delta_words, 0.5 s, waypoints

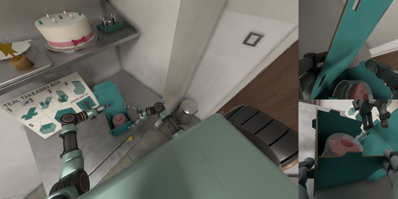R -150 639 312, -93 35 -7, -21 -39 90, 125, tips 0 -72 146, 12 71 147, -12 71 147. L -300 613 381, 61 42 67, 68 -72 -16, 58, tips 0 38 136, 12 -38 137, -12 -37 137. Base. Camera 725, 0 81 59, 100 0 0

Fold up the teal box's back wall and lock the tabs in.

R down 4 near 1 tipnear 1 tipright 1 close 15t500502500i500490503m500498501 L right 30 up 18 near 40 tipaway 12 cw 6 tipleft 7 close 1t500500499i500500500m500502500 B500500500
